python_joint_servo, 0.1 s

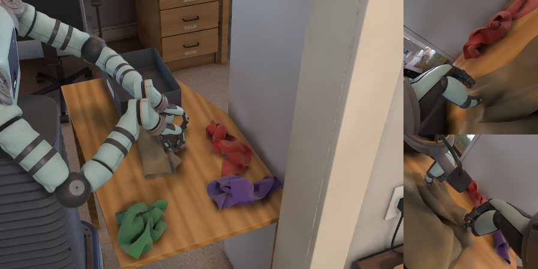R joints 37 35 -32 106 55 -93 63, 522 -148 860, 0 0 -100, 97 22 0, 0, tips 13 36 103, 21 43 105, 4 44 104. L joints 62 14 -62 74 49 -101 116, 558 2 812, 1 1 -100, -96 -28 -1, 30, tips 12 -19 104, 18 -61 105, 3 -61 105. Torso joints 254. Base. Camera 367 -1332 1877, 16 76 -63, 98 -20 0
right.servo_j([0.652, 0.615, -0.567, 1.852, 0.957, -1.616, 1.097])
right.gripper.move(0.000)
right.move_thumb(0.013, 0.036, 0.103)
right.move_index(0.021, 0.043, 0.105)
right.move_middle(0.004, 0.044, 0.104)
left.servo_j([1.087, 0.252, -1.090, 1.291, 0.849, -1.757, 2.016])
left.gripper.move(0.030)
left.move_thumb(0.012, -0.019, 0.104)
left.move_index(0.018, -0.061, 0.105)
left.move_middle(0.003, -0.061, 0.105)
torso.move(0.254)
base.move(0.000, 0.000, 0.000)

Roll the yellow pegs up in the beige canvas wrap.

right.move_thumb(0.015, 0.051, 0.096)
right.move_index(0.017, 0.033, 0.100)
right.move_middle(0.004, 0.039, 0.102)
left.servo_j([1.086, 0.251, -1.091, 1.292, 0.848, -1.757, 2.017])
left.gripper.move(0.013)
left.move_thumb(0.013, -0.033, 0.101)
left.move_index(0.018, -0.052, 0.103)
left.move_middle(0.003, -0.057, 0.104)
